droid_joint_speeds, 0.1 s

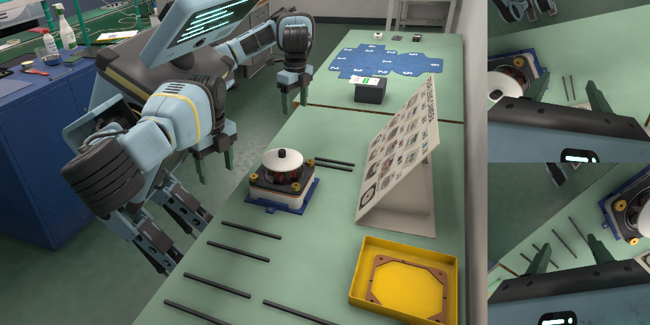R joints 150 53 -91 143 -62 89 117, 301 -192 180, 0 1 -100, 46 89 1, 69. L joints 145 51 -93 126 111 -94 -132, 393 203 181, -1 0 -100, 45 89 0, 70. Torso joints 336. Base. Camera 668 -869 700, -33 77 -55, 93 35 -7

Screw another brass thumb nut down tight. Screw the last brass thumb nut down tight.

done
